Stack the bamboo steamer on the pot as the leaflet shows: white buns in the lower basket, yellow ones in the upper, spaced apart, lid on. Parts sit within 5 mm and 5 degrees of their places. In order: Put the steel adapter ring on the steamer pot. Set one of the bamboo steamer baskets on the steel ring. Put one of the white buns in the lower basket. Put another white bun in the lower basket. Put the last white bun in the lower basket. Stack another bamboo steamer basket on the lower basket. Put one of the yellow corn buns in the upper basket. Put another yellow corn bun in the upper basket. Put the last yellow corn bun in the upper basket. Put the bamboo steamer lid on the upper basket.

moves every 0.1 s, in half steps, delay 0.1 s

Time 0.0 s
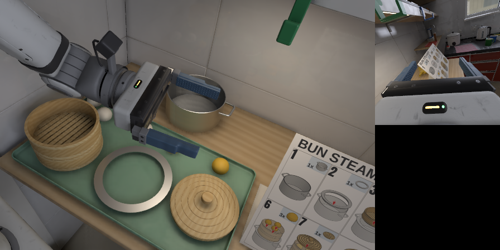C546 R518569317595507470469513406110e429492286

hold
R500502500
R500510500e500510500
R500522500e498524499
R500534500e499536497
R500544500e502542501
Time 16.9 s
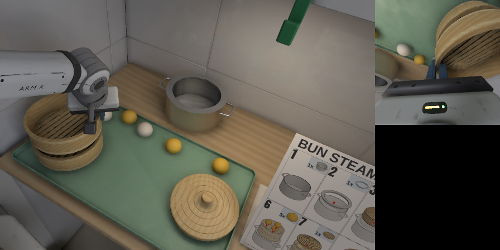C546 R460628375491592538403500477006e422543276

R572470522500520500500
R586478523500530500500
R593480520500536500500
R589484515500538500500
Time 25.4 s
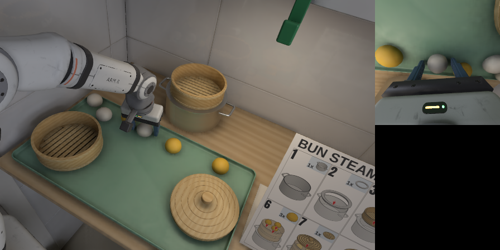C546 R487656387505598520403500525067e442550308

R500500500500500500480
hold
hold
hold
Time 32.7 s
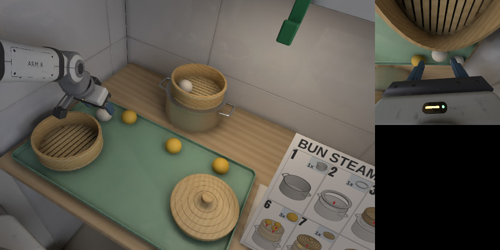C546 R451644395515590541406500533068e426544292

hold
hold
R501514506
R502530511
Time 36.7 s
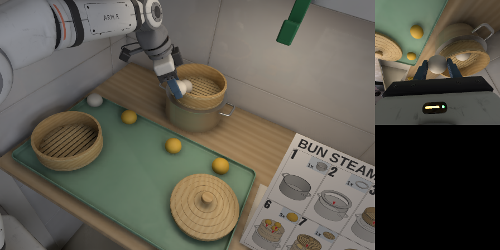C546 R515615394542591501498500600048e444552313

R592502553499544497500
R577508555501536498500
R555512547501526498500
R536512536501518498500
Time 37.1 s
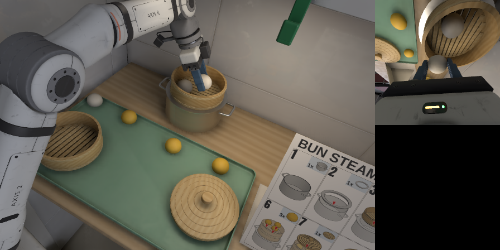C546 R531617404541590489525500597048e457566332

R517506521
hold
hold
hold
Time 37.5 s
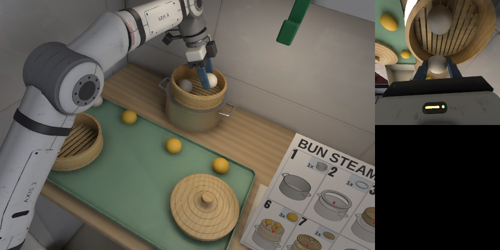C546 R533617407542590488528500596048e459570335

hold
R500518500
R500538500
R500558500
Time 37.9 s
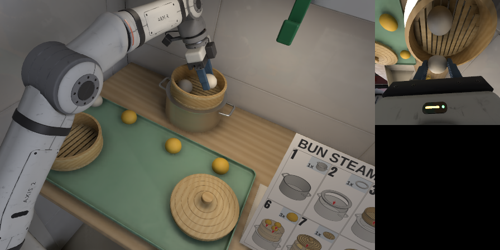C546 R533621407542590488528500596048e459569335

R500560500
R500552500
R500536500
R501518498
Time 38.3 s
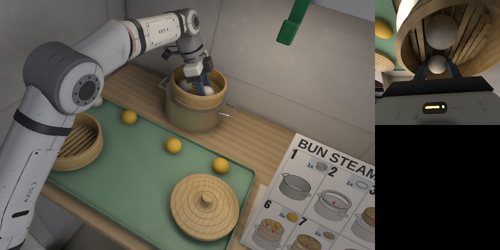C546 R534632407542590488528500596048e459570336

hold
hold
R500504500
hold
R500500500
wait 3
R500500500500500500509
hold
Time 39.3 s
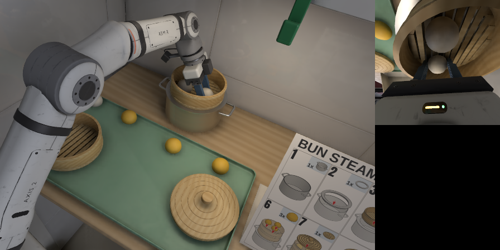C546 R533632407542590488528500596050e459570336

hold
hold
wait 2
R500480500
R501460498
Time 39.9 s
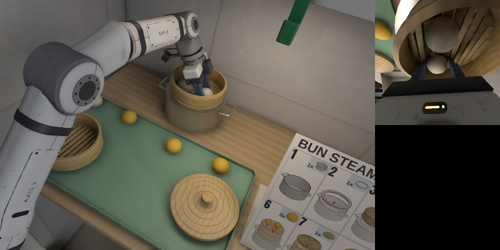C546 R534631407542590488528500596057e459570336

R498442496
R494438491
R475446476500494500500
R455456460502484501500
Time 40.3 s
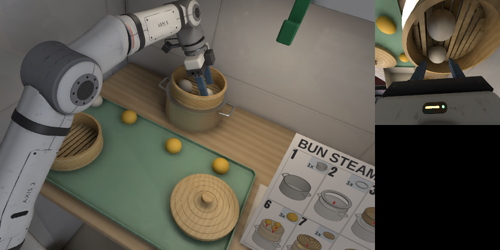C546 R533621406542590488528500596057e457567333

R429470454502464504500
R413484460504448505505
R403498472504438508500
R403506482506436509500
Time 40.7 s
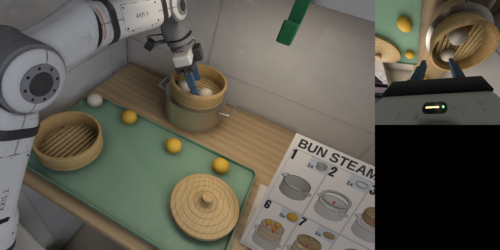C546 R516616397540591504495498600062e445553315

R405514493506436509500
R408520500504436508500
R403524507504436508500
R400528512504436508500
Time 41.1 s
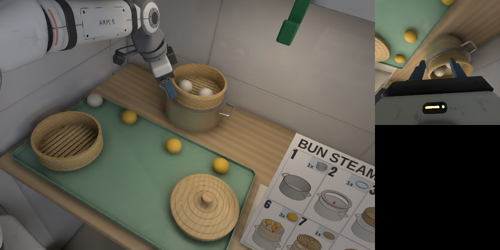C546 R497620396529593523452493587062e436547302

R395534516504438508500
R392538520504440508500
R390542527504446508500
R391542532505454506500
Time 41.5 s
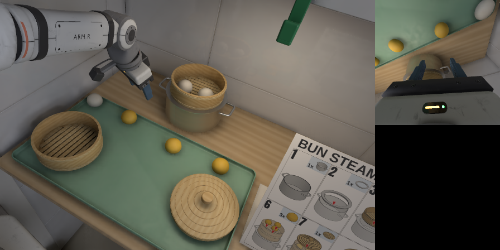C546 R478626399515593534424488564062e432545298

R393546536504462505500
R396548535502470504500
R399548535502480504500
R404546534501486503500
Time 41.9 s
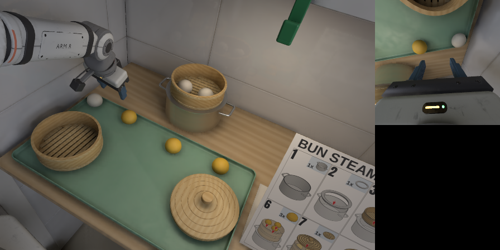C546 R456635406503592539411485543062e429546301

R420540528501492503500
R442530521
R469514510
hold
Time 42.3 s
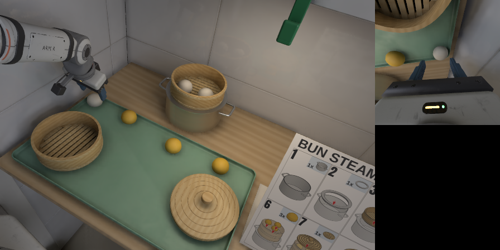C546 R442642410500592539409484539062e427547305

hold
hold
hold
R501514506
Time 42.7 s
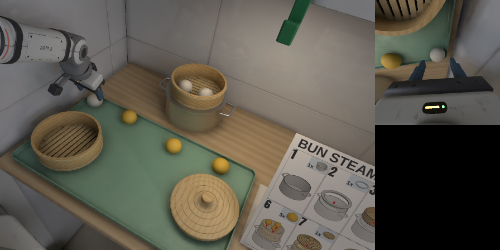C546 R441643411500592539409484539062e428547305

R499528512499498502500
R499546519
R500552522500500500500
R499546519
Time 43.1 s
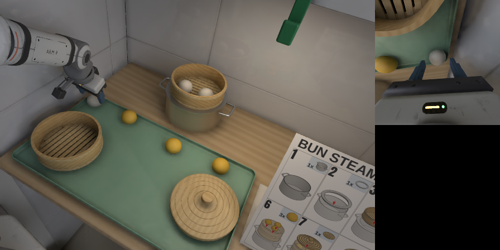C546 R441652415500592539409483538062e429549312

R499534516
R500518507
hold
R500500500
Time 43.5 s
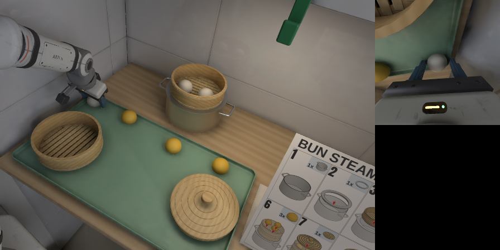C546 R441655416500592539409483538062e429551316

hold
hold
R500498500500500500485
hold
R500500500
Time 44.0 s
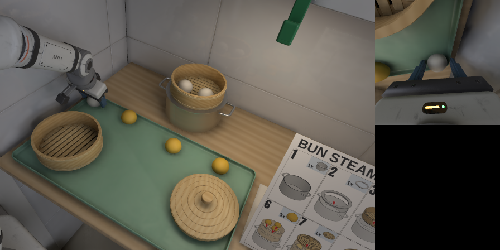C546 R441655416500592539409483538053e429551316

hold
hold
hold
hold
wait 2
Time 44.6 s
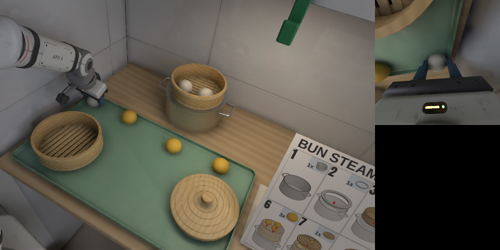C546 R441655416500592539409483538048e429551316

hold
R499484497
R503468495
R520448489
R540438484
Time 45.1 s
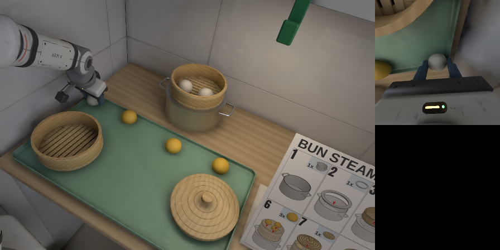C546 R442650415500592539409483538048e429549312

R563428482500502500500
R581424485
R593426488500504500500
R598430492500504500500
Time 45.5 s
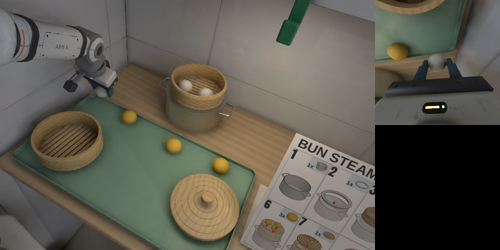C546 R457635412500592539410483539048e432548306

R600434496498506499500
R603438498
R607440500500506500500
R607442503
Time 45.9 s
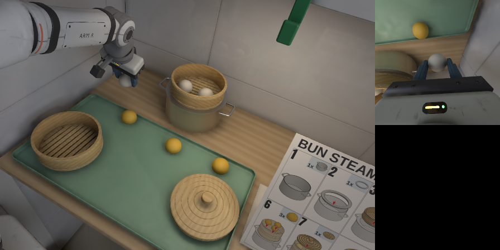C546 R475624412501592539411483542048e437549307

R608448506500506500500
R610454510
R613460512501506498500
R614466517501506498500
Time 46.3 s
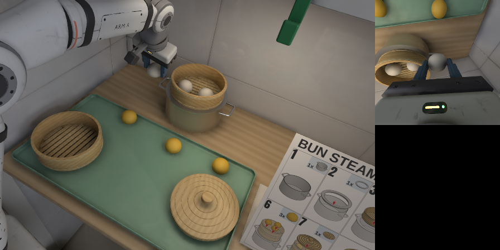C546 R500612414502592539413483545048e447553314

R614478525
R612492531500504500500
R603512537500504500500
R588524541501504498500
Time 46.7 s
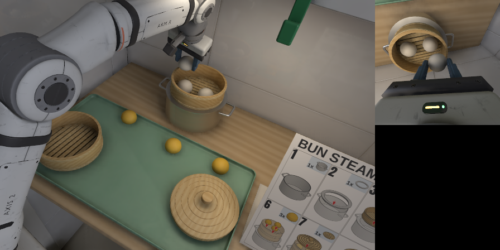C546 R523610420503592539414483548048e462564325

R563532536
R537528528501502498500
R517516514
R505506506
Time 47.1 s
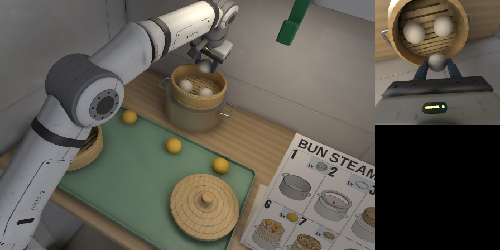C546 R532616426504592539414483549048e469573333

hold
hold
hold
R498518499
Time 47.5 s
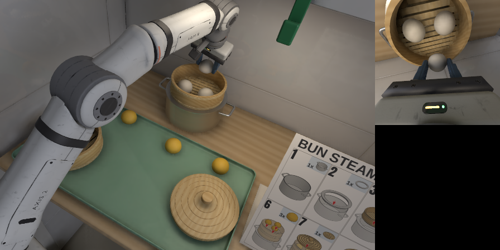C546 R532616426504592539414483549048e469573332

R498538499
R498558499
R500560500
R500552500
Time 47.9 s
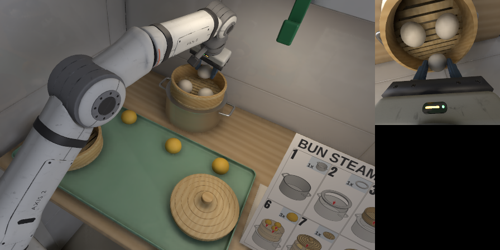C546 R532624426504592539414483549048e469572332

R500538500
hold
R498506499
hold
